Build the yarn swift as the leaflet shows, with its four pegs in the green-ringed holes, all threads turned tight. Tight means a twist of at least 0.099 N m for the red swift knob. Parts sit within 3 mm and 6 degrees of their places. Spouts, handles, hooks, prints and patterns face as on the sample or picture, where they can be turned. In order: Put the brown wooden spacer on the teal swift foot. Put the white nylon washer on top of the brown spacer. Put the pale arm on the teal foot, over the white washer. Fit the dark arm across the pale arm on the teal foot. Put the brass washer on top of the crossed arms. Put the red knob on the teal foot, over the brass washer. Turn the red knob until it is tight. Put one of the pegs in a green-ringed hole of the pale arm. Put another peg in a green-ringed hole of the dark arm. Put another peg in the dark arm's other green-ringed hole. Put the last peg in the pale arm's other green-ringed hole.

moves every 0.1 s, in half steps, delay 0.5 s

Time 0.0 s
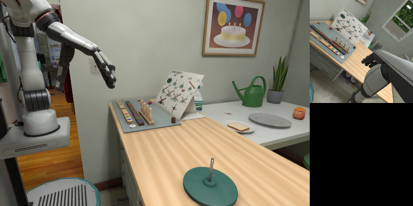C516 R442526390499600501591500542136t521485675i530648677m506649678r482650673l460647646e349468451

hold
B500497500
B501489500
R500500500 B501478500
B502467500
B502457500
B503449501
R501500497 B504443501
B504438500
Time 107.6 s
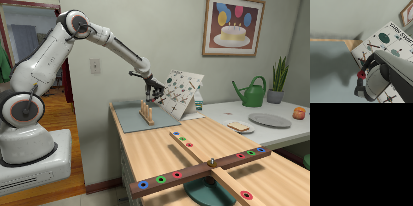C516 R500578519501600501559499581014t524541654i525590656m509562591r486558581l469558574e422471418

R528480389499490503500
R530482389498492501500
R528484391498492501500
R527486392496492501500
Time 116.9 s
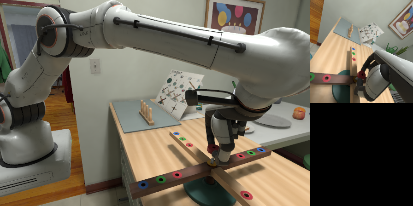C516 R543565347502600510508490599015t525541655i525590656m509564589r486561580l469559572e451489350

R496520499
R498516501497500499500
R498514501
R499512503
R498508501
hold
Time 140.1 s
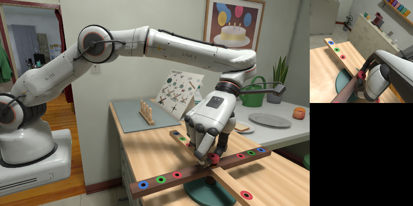C516 R541572346499600500431499428017t524539654i525591657m509564588r485561579l469559572e459491377

R497496499501408497500t500501500m500501506l501499504
R497496497499406498500t500501500m500500504r500500503l501500502
R497496499499406498500r500500503l500500503
R497496499501420497500r500500503
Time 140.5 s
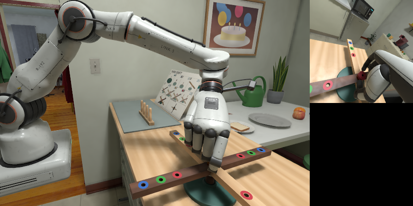C516 R541572345499600500485500401024t523534654i524598657m509561598r486558585l469556577e443474379

R497496499501438496500r500500503l500500502
R498498501501448497500
R498498501501452497500
R499498498501456497500
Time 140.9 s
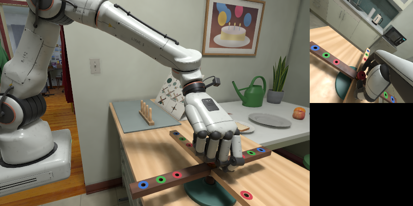C516 R541572345498600500553501415024t523535654i524598657m509562605r486558591l470555582e426463377

R499498498501462497500
R497498499502464499500
R497498499502466499500
R499498498502468499500
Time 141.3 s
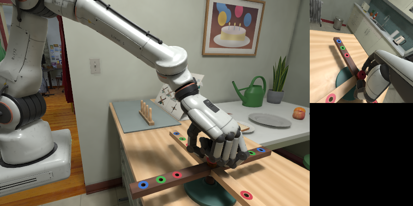C516 R541572346499600500584501446024t523535654i524598657m509562605r486558593l469555584e420461374

R499498498502468499500
R500498500502466499500
R498500501502464499500
R500500500502462499500
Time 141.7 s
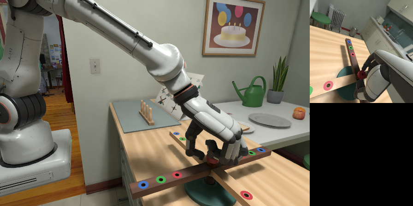C516 R541571345499600499596501471024t523535654i524598657m509562605r486558593l469555584e419460372

R500498500502460499500
R500498500502460499500
R500498500504460499500
R501498502504450499500
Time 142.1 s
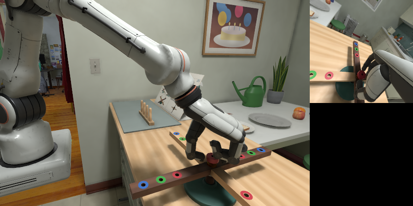C516 R541572345499600499600501496024t523535654i524598657m509562605r486558593l469555584e420461369

R501498502502436499500
R501498502502426499500
R499500503503418501500
R499500503503414501500
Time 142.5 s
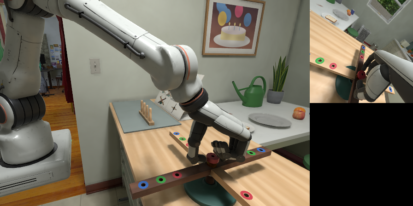C516 R542571345500600499597501526024t523535654i524598657m509562605r486558593l469555584e424463365

R498500501503412503500
R499500503501414504500
R499502503501430504500t501505500i501495499
R497500503501464504500
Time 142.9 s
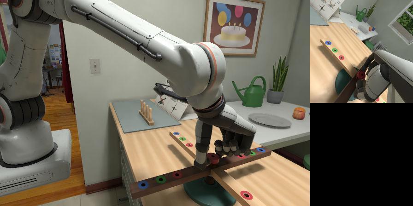C516 R542571346501600499569500572024t523535654i524598657m509562605r486558593l469555584e434471358

R496498501501490504500i501495500
R496498501t500502500i500496500
Ri500496500
Rt500502500i499500500
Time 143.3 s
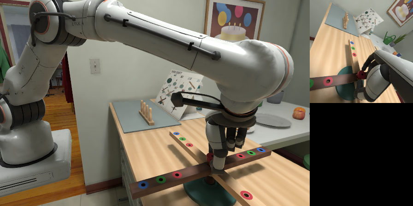C516 R542571346501600500514500599022t524536654i524597657m509562605r486558593l469555584e449486352

R498498501500514500500t500503500i500501500
R497498499500548500500t500499500i500499500
R496496499500576500500t500501499i501496499m500500499r500500499l501501499
R496496499499588498500t500504498i501493498m500499495r500500496l501501496
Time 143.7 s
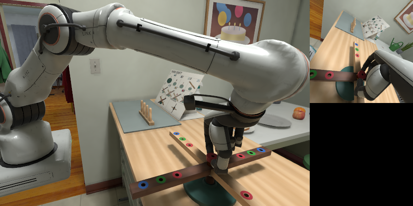C516 R542572346500600500510500600015t524541654i524592656m509562605r486558593l469555584e451488352

R495496498499590496500t501506498i501493497
R495496498499586496500t501507498i501493498m500500495r500500496l501501496
R494496500499580496500m500500495r500500496l501501497
R494494500497574497500r500501496l501501497
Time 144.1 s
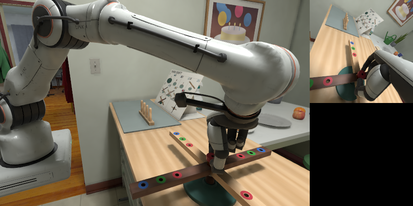C516 R542572346498600501540500592015t524541654i524592657m509562605r486558593l470555584e444480354

R496494499497562497500m500500496r500501496l500501497
R496496501497548497500i501493497m500500496r500501496l500501497
R496496501497540499500
R496496501497538499500m500501496r499501496l500501497
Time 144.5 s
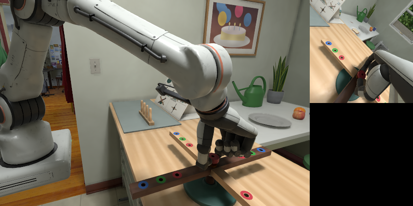C516 R542572345498600501587501549013t524542654i525590656m509561598r486558588l470557579e429467361

R496496499497538499500
R496496501498538501500
R496498501498534501500m500502498r500502498l500501499
R496496501497532499500
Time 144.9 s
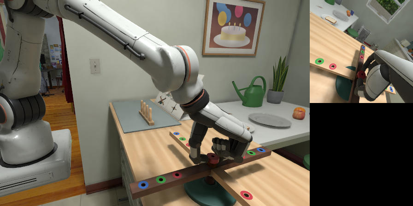C516 R542572345499600501599501511013t524542654i525590657m509561593r486559583l470558575e422462367

R496496501497532499500
R496498501498532501500
R496496501498532501500
R496496501498536501500
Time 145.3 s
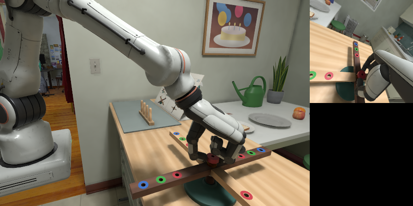C516 R541572345499600501598501482013t524542654i525590657m509563590r486559580l469559573e419461370

R496498501498542501500
R498496501498548501500
R498496501498550501500
R498496501498552501500
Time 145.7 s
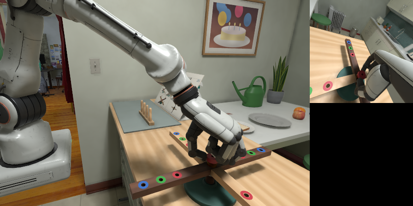C516 R541572345500600501591501459014t524542654i525590657m509564589r486561580l469560573e419460373

R498496501498570501500
R496496501499586503500
R499496503497592503500
R499496503497594503500
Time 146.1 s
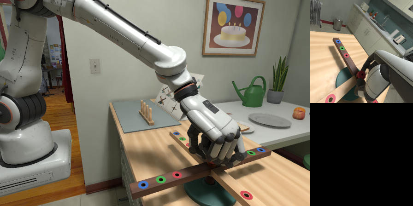C516 R541572345500600501572501431014t524542654i525590657m509564589r486561580l469560573e421461375

R499496503499592503500
R499496503501590502500
R499496503501586502500
R500498500501582504500
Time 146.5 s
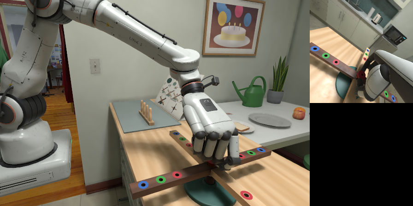C516 R541572345500600501520501402015t524541655i525590657m509564589r486561580l469560573e433467379

R500498500501578504500
R498498501503554501500
R498498501
hold
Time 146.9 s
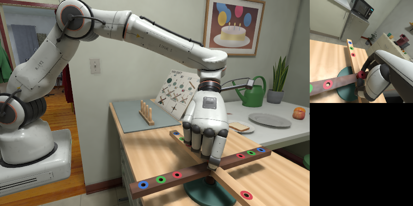C516 R541572346501600499454500411015t524541655i525590657m509564589r486561580l469560573e451481379

R498496501501500502500
hold
hold
R497496499
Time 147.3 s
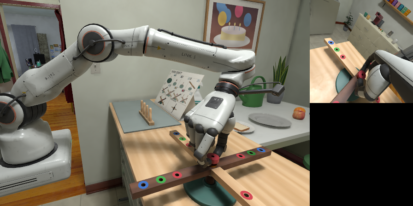C516 R541572346500600500423500436014t524541654i525590657m509564589r486561580l469560573e461493376

hold
hold
Rt501503499i501497499
R497498499t500499500i500499500
